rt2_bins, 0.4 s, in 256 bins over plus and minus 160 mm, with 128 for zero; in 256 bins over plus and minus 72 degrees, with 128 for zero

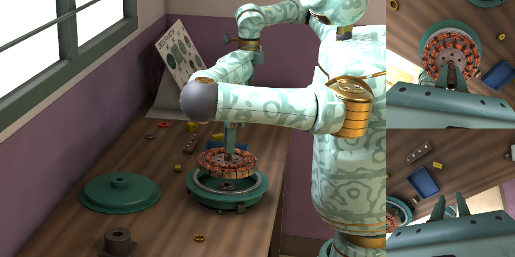R 383 -300 189, 0 1 -100, -25 -97 -1, 26. L 376 63 143, 2 1 -100, 38 -92 0, 16. Base. Camera 149 1576 801, 19 -91 -37, -98 -21 1

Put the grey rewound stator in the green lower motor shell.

0 128 128 128 128 128 128 194 128 127 113 128 128 128 255 128 128 128
